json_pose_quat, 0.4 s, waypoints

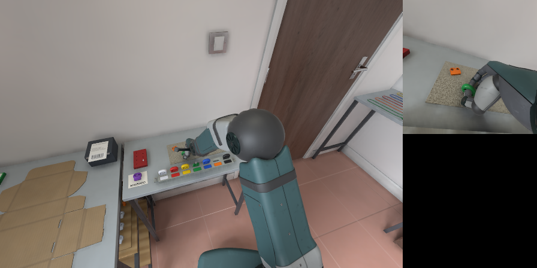R 551 335 14, -4 36 -93, 100 9 0, 1, tips 18 34 106, 18 57 108, 7 44 68. Base. Head 7 44. Camera 22 183 683, 71 9 -69, 12 -99 0
{"arm": {"position": [0.551, 0.335, 0.014], "rotation": [0.138, -0.661, -0.727, -0.125], "gripper": 0.001, "thumb": [0.018, 0.034, 0.106], "index": [0.018, 0.057, 0.108], "middle": [0.007, 0.044, 0.068]}, "base": [0.000, 0.000, 0.000], "head": [0.124, 0.767]}

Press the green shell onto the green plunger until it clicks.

{"arm": {"position": [0.531, 0.310, 0.054], "rotation": [0.101, -0.630, -0.763, -0.099], "gripper": 0.000, "thumb": [0.018, 0.039, 0.104], "index": [0.019, 0.051, 0.105], "middle": [0.007, 0.044, 0.064]}}
